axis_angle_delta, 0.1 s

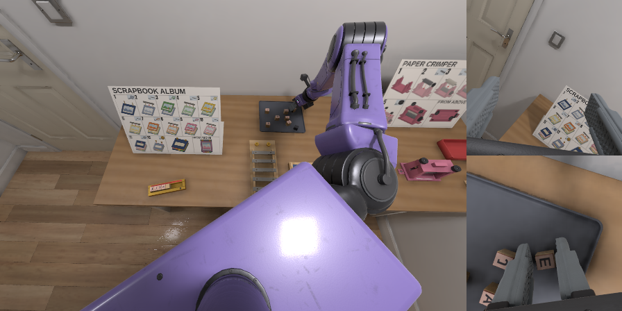R 447 -637 833, 37 -3 -93, -9 -100 0, 27. L 331 435 1260, 96 -27 -7, -23 -92 32, 94. Base. Head -33 64. Camera 102 -34 1528, 36 -24 -90, -54 -84 0

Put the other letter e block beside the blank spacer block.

right position: 0.0 0.0 0.0; gripper: 1.6
left position: 0.0 0.0 0.0
base: 0.0 0.0 0.0
head: 0.1 0.0
